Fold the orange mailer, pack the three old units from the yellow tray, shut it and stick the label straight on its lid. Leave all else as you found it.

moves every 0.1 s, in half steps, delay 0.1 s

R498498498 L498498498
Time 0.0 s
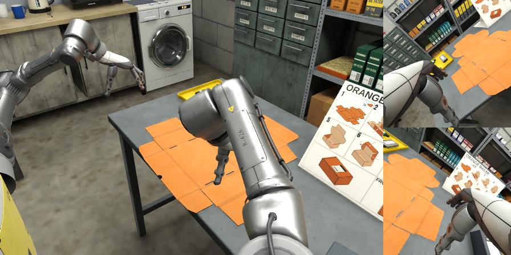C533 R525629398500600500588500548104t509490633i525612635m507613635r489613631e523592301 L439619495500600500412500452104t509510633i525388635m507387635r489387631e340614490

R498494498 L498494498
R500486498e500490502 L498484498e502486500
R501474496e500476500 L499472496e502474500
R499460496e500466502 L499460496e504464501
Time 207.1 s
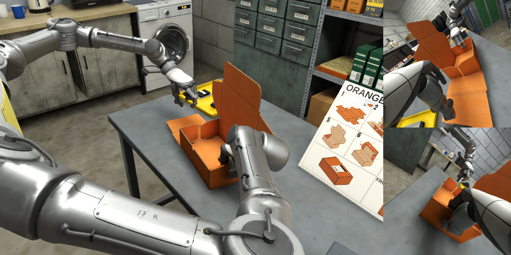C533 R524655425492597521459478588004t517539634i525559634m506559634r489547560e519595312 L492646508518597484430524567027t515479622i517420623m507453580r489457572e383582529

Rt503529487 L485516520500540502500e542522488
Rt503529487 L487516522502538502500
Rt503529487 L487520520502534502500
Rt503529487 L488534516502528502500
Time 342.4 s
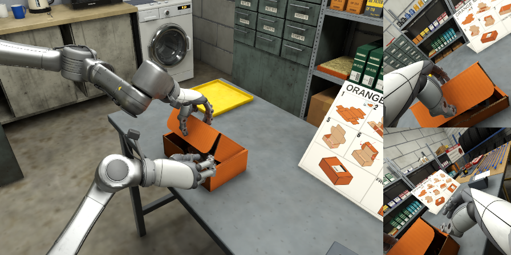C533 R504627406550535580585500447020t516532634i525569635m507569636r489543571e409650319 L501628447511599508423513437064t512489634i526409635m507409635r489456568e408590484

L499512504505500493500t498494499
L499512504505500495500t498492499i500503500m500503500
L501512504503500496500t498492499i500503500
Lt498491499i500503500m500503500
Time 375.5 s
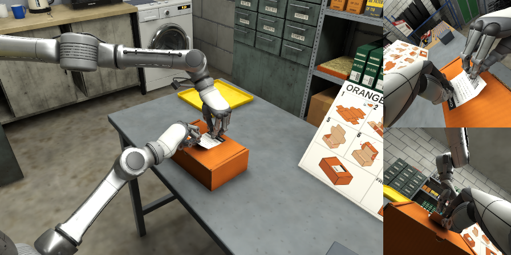C533 R499640445561562550548421539000t517542634i525555635m507555635r489546560e403655347 L516643459500600500434500575000t518455634i526445635m507447634r489455565e417575465

Rt495510496 L488500498e491524533
Rt495510497 L486504498e489526539
Rt495510497 L486510500e490522527
Rt495510497 L486514500t501491497i499505498m500503498r500500501e494518513
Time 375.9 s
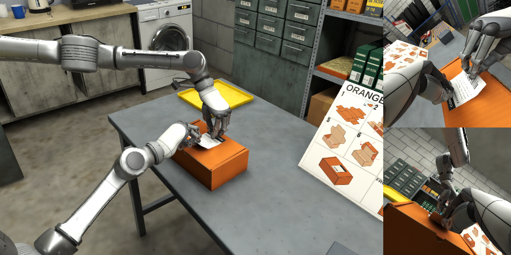C533 R499639445561562550548421539000t517542634i525555635m507555635r489546560e403655347 L515643458500600500435500576000t518455634i525445635m507447634r489455565e415579472

Rt495510496 L486520500t502481493i498510496m499508496r500499500
Rt495510496 L486522500t503474488i496514494m499511494r500499498
Rt495510497 L486524500t503475488r500499497
Rt495510497 Lt503475488i497513494r500499497
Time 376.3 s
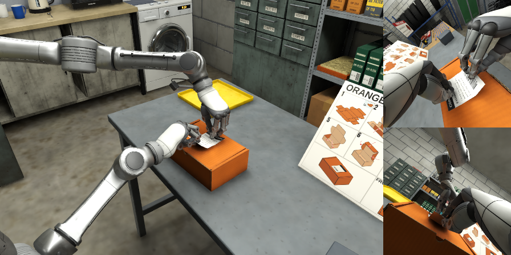C533 R499639445561562550548421539000t517542634i525555635m507555635r489546560e403655347 L514643458501600500435501576000t518454633i524446635m505453631r489454564e414581475

Rt495510497 Lt503476489m501503498r500499498
Rt495510496 L492526501t502476489r500500498
Rt495510496 Lt502477489i495512495r500500499
Rt495510496 Lt502477489i495511495m500503498
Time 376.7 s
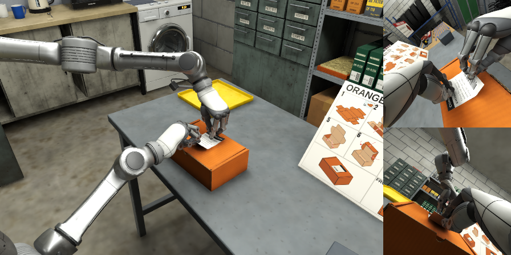C533 R499639445561562550548421539000t517542634i525555635m507555635r489546560e403655347 L515643458501600499434501575000t518452633i527448635m505455630r489454561e414580474

Rt495510497 Lt502477489
Rt496509497i499496499 Lt502477489
Rt498504498i500498499m500498499 Lt502477489
R500496500t500499500i500500499m500501500 Lt502477489
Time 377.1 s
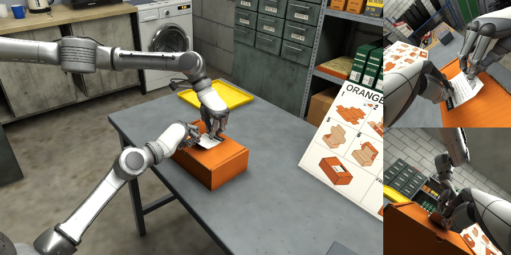C533 R499639445561562550548421539000t517542634i526555635m507555635r489546560e403655347 L514643458501600499434501576000t518452633i526447635m505455630r489454561e414580474

R498496500i500501500 Lt502477489
R498496500t500499500i500501500m500501500 Lt502477489
R498496500t500499500i500502500m500501500 Lt504483492i497509496m500501500r500499498
Rt500498500i500502500m500502500 Lt502491496i498505498m501497502
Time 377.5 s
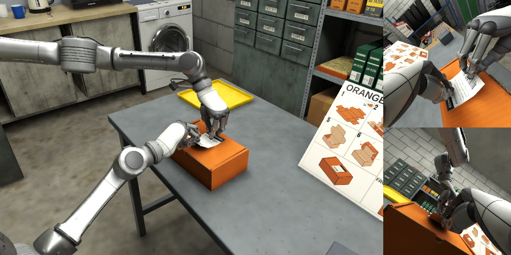C533 R499639445561562550548421539000t517541634i526556635m507556635r489546560e404655347 L514643458501600499434501575000t518452633i526447635m505455630r489454560e414580474

R498498498t499494500i500507500m500507500r500499502 Lt500500499i499500500m501493504r500499498
R496498497t498489500i500511500m500512500r500499505 Lt500502500i500499501m501493504r500500501
R493498493t498486500i500512501m500512501r500499506 Lt501495497i499502499m500497501r500502504
R489496490t498488500r500499506 Lt503483493i498507497m500501499
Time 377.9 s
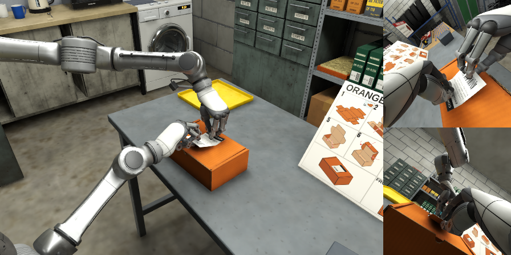C533 R499639445561562550548421539016t516533634i526565635m507566635r489545564e403655347 L514643458501600499435501576000t518455633i526448635m506453632r489453559e414580474

R484494486t498490499m500503500r500499505 Lt505476489i497510495m500505497r500501502
R480494485i500501500r500499504 Lm500504498r500499499
R476496483t499497500
R480500483t501505501 Lt504479490
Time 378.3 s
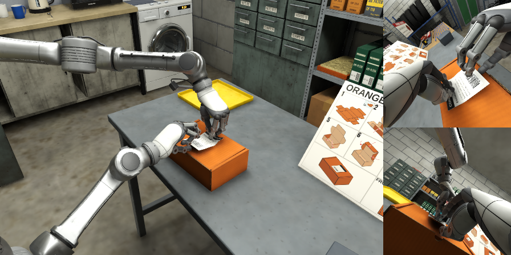C533 R495638442561561550547421539032t514522633i526571636m507571635r489544570e401656344 L514643458501600499435501576000t518452632i527447635m506455630r489454562e414580474

R482498485t501507501r500500501 Lt502478490i495511495r500500499
R484498488t501507500 Lt502478490
R489500492 Lt504480490i495510495m499502498
R496500497 Lt502488495i497506498m499498501r500499498
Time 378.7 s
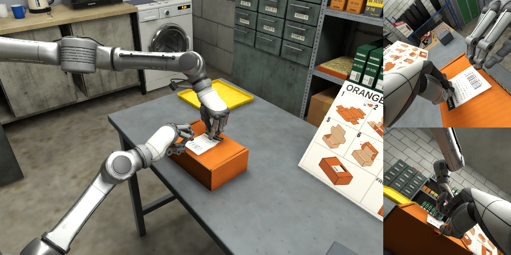C533 R492638439561562550548421539026t515529634i526571636m507571635r489544571e399657341 L514643458501600499435501576000t518452632i527447635m506455631r489454560e414580474

Lt501497498i499502499m500494503
Lt499504500i500499500m500492504
Li500498501m500493504r500501502
Lm500493504r500502504
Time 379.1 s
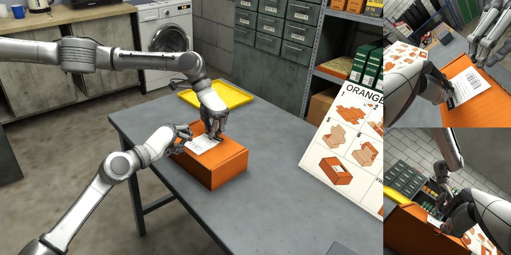C533 R491638439561562550548421539024t515530634i526571636m507571635r489544571e398657340 L514643457500600499435501576000t518454632i526447635m506453631r489453559e414580474

Lt500501500i501497501r500502504
R501504504 Lr500501503
Lr500501502
Lm500499501r500500502
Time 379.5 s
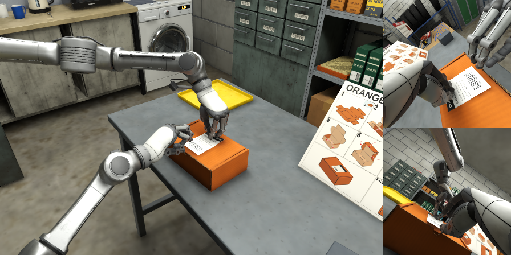C533 R491638439561562550548421539024t515530634i526571636m507571635r489544571e398657341 L514643457500600499435501576000t517457632i526448634m506448634r489455563e414580474

Lt502489496i499502499m500504498
Lt504479491i498507497m499508495r500499500
R500498498 L493520507t505476489i497509496m500510494r500499498
R494492485 L487508504t505477490m501507496r500499497
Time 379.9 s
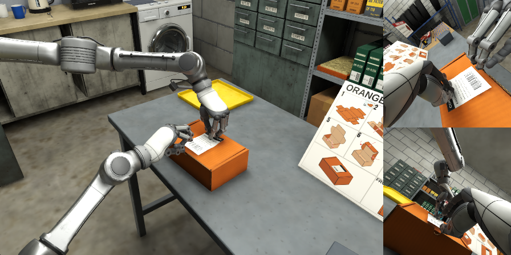C533 R492638439561562550548421539024t515530634i526571636m507571635r489544571e398657341 L514643457501600499435501576000t518453631i527448634m504452631r489455565e414580474

R491488479 L486504500t504479491r500499497
L488504498i495511495
L490504499i495512495r500500498
Lt504481491
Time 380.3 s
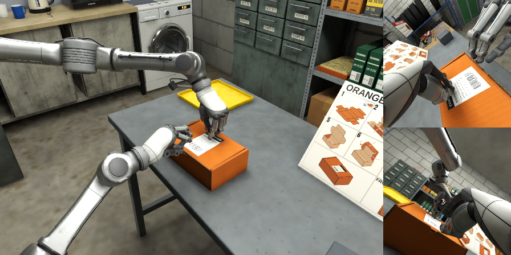C533 R491637436561562550548421539024t515530634i526571636m507571635r489544571e398657337 L513643458500600500434500575000t519450631i527445635m506455630r489453561e412583479

Lt504483492i495512495m499502499r500500499
L496498499t502491496i496507497m499498501r500499498
R498498500 Lt500500499i497503499m500494503r500499498
L496498499t499506501i499501500m501492504r500499499
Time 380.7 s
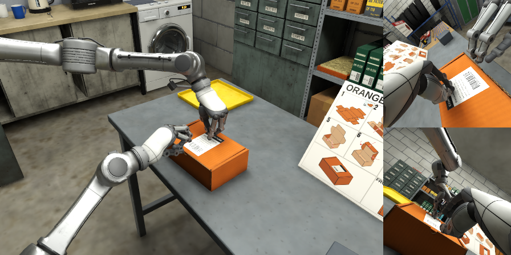C533 R491637436561562550548421539024t515530634i526571636m507571635r489544571e398657337 L513643458500600500434500576000t519450631i528444636m505454630r489453559e412583479

Li499501500r500501503
Lm501495503r500502504
R496492487 L490496497r500502504
R489476450 L480490487r500501503
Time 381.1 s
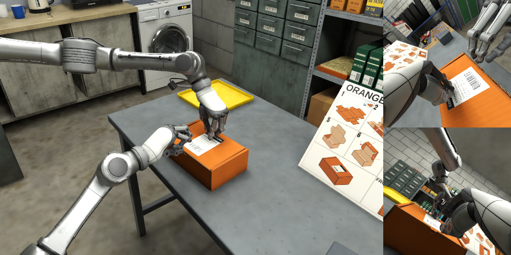C533 R491636436561562550548421539024t515530634i526571636m507571635r489544571e398656336 L513643458500600500434500576000t518453631i527444636m506452632r489454562e411583480

R493460420 L470490480m500495503
R510454413 L472502482t499504501r500500502
R532454416 L482516487
R545456421 L493520495
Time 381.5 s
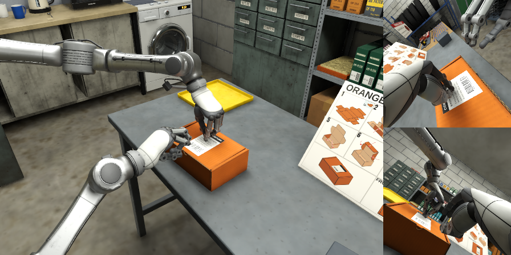C533 R491630422561562550548421539024t515530634i526571636m507571635r489544571e401653322 L509642454500600500434500575000t518453631i527444636m506452632r489455564e408587487

R544462431 L496518499
R533470448500500500500e536464444 L494518503
R522480469 Lt500501500i501498501
R510490487
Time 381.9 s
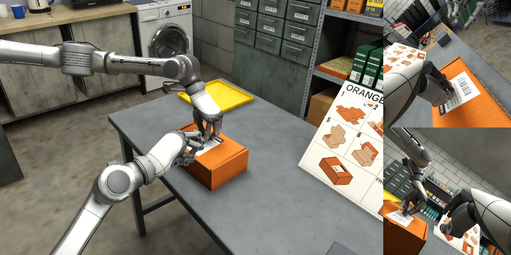C533 R500621406560562551548421539024t515530634i526571636m507571635r489544571e411644305 L509643453501600500434501575000t518456632i526447635m506448634r489455565e408588487

hold
hold
L492512503
L488500498
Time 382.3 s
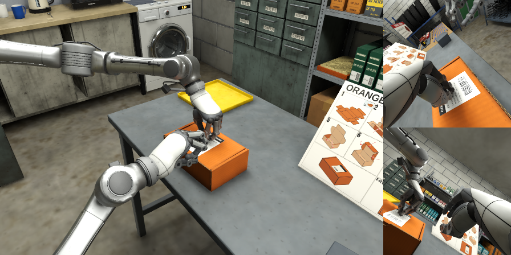C533 R501621405560562550548421539024t515530634i526571636m507571635r489544571e411643305 L509643453501600499434501575000t517457632i526447635m506447634r489455565e407588487

L481490493
L470484480
L463486473t502492497i499504498m500504498
L467504477t504481493i497509496m500508495
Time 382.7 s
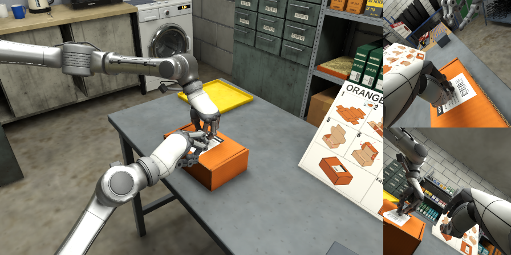C533 R501621405560562550548421539024t515530634i526571636m507571635r489544571e411644305 L505641451500600500434500575000t518457632i527445636m506447635r489455565e404591492

L478518487t504478491i496511495m499510494r500499497
L489522494t502488496i498506497m499505497
L494516497t500499500i499503499m501499501r500499497
L494516499t499505501i500499500m502493503r500499497
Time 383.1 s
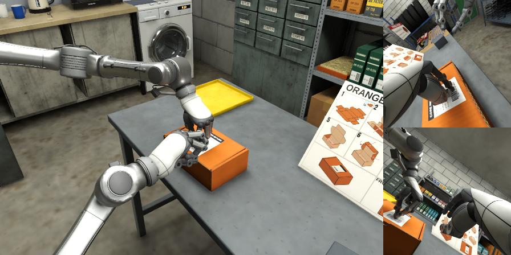C533 R501621405560562550548421539024t515530634i526571636m507571635r489544571e411643305 L501643448501600500434500575000t519451631i527445635m504454631r489454563e402593494

Lt499505501i500499501m502495503r500500499
Lm501496502r500501502
Lr500502503
Lm500496502r500501503
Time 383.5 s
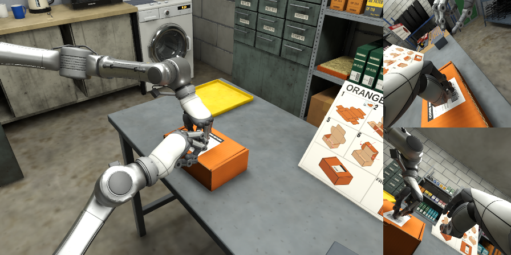C533 R501621405561562550548421539024t515530634i526571636m507571635r489544571e411644305 L501644447501600499434501575000t518455631i526447636m506451632r489454562e402593493

Li501497501
Lt500503500
Lr500500501
Lm500496502
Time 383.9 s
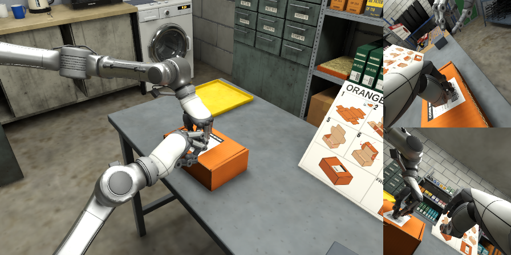C533 R501621405561562550548421539024t515530634i526571636m507571635r489544571e411644305 L501644447501600499434501575000t518456631i526447635m506450633r489455564e402593493

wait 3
R498498502
hold
Lt500499500
Li501497501
hold
Rt500499500i500501500m500502500 Li502495501
Rt499495500i500505500m500505500 L493504505t499503501i502492502m501495501r500501501
Rt499492500i500508500m500508500 L493488507t498513502i504480504m501484502r500501504e497488510
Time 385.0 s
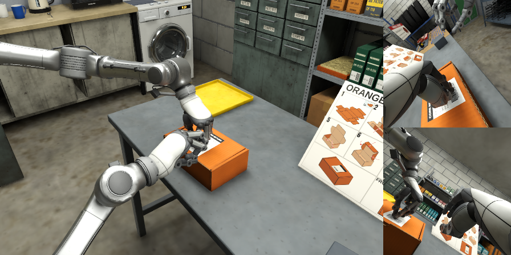C533 R501621405561562550548421539026t515530634i526571636m507572635r489544571e411644305 L501644447500600499434501575000t517458632i526447635m506447634r489455565e402593494

Rt499494500 L487468518500498500500t496521501i502476502m501480502r500501505
R496496501 L480448532498496498500t497518500i502478500m500480500r500501505
L468448554498494498500i499487499
L462454570496494497500t500503500i498494498r500500501
